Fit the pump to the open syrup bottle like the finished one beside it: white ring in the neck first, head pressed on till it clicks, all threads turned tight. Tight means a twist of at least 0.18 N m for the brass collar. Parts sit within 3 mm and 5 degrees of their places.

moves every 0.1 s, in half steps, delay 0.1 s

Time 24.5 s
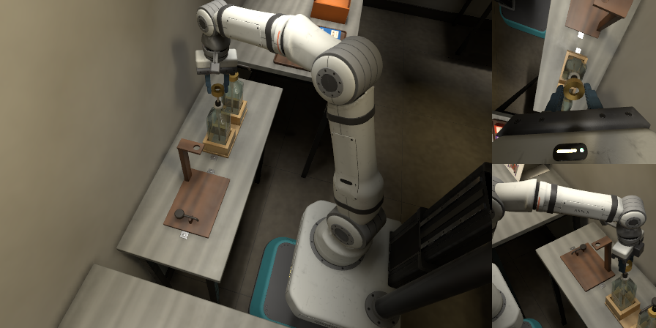C557 R488669426500600500401500487039e551592362

R500510500
R500524500
R500540500
R501546497
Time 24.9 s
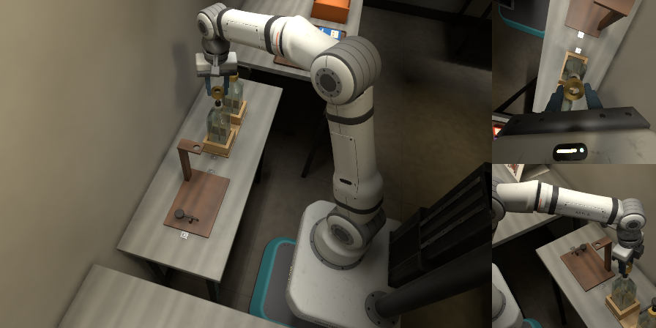C557 R488673427500600500401500487039e551593362

R500538500
R500528500
R500522500
R500520500
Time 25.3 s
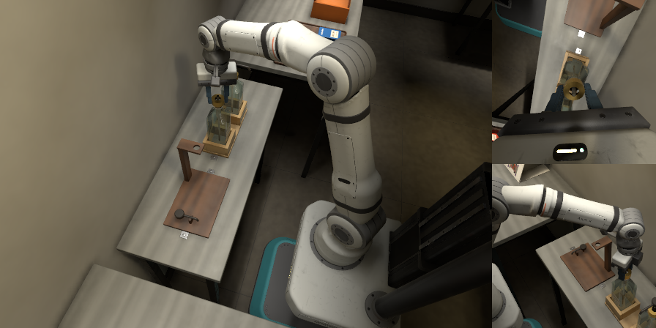C557 R488681426500600500401500487039e549594363

R500518500
R500516500
hold
hold
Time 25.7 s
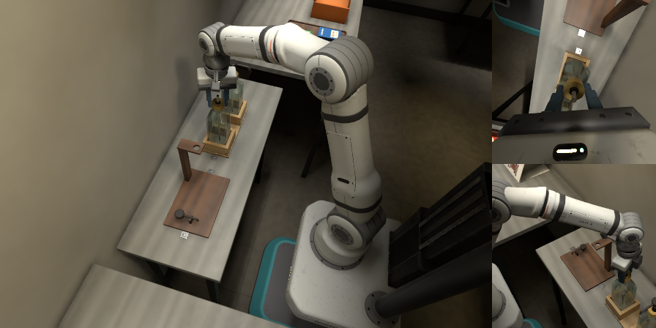C557 R488684427500600500401500487039e548594364

hold
R500502500500546500500
R502504499500592500500
R501504497500612500500
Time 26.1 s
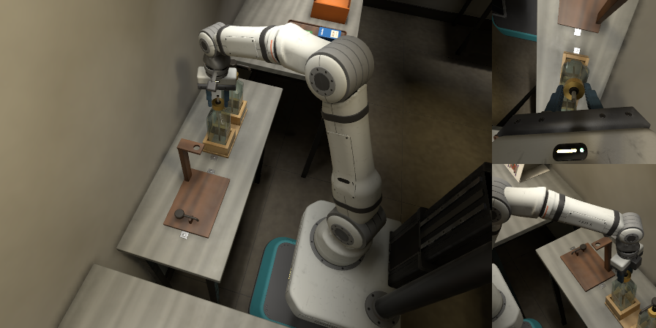C557 R488684427500600500400500510039e548594364

R499502498500614500500
R499502498500614500500
R500504500500614500500
R500504500500614500500
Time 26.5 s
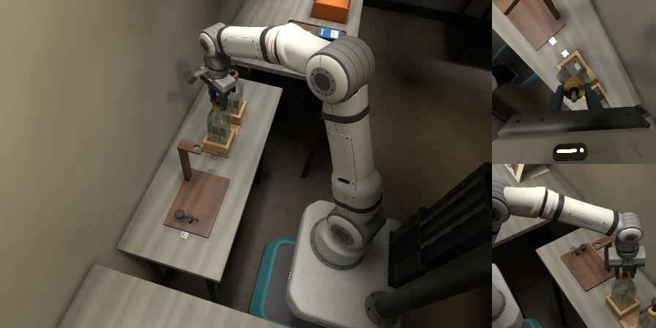C557 R488684426500600500440500580039e549594364

R499504498500614500500
R497502499500612500500
R498504501500612500500
R498504501500614500500
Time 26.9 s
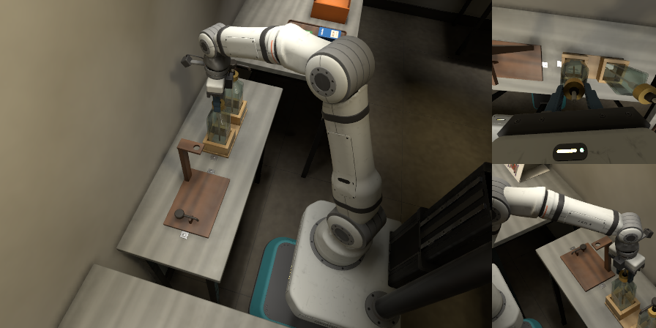C557 R488684426500600500519500598039e549594364

R500504500500614500500
R500504500500614500500
R500504500500614500500
R498504501500614500500
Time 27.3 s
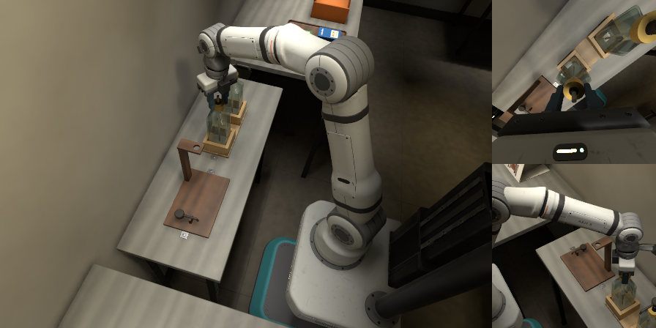C557 R488684426500600500586500552039e548594364

R498504501500614500500
R498504501500614500500
R500504500501614502500
R500504500501614502500
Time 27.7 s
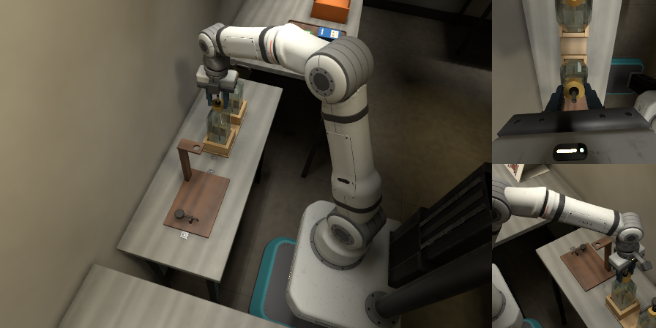C557 R488685426500600500596500471039e548594364

R498504501500614500500
R498502501500612500500
R500504500501612502500
R500504500501614502500
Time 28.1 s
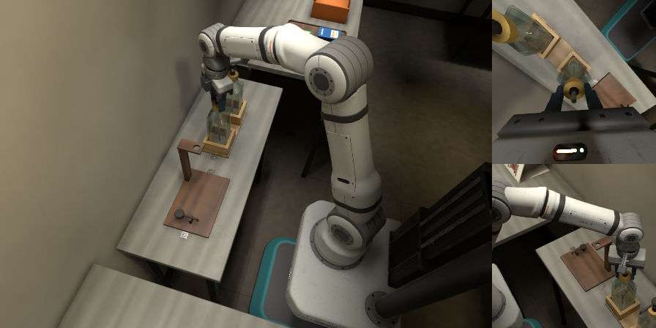C557 R488685426500600500543500410039e548594364

R498502501500614500500
R498502501500614500500
R500504500502606499510
R500504500500566500500
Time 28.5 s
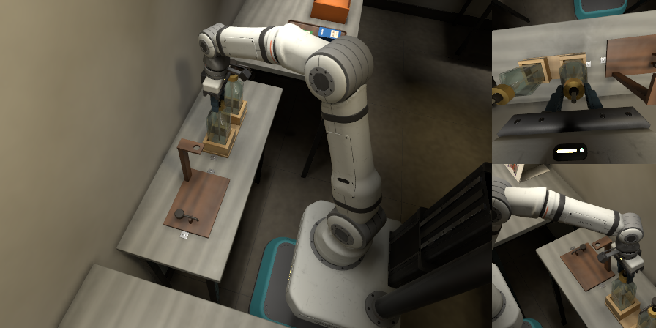C557 R488685426500600500462500408039e548594364

R500502500500524500500
hold
R500500500500492500500
R500500500500454500500
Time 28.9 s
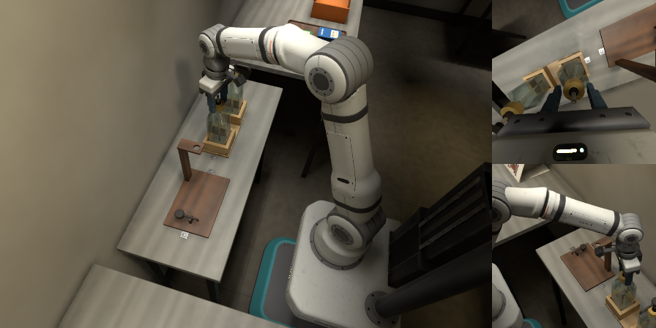C557 R488685426500600500445500416049e548594364

R500500500500412500500
R500498500500392500500
R500498500500388500500
R500500500500386500500
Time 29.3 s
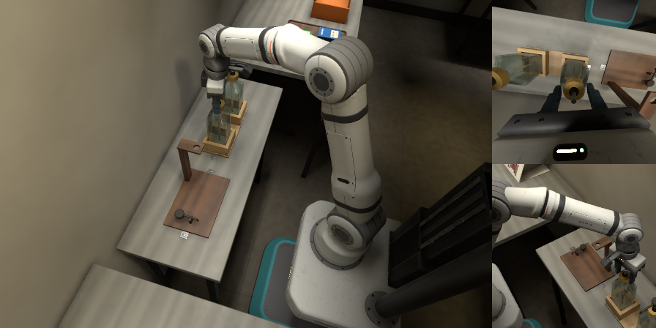C557 R488685426500600500505500400049e548594364

R500500500500386500500
R500500500500388500500
R500500500500388500500
R500498500500388500500
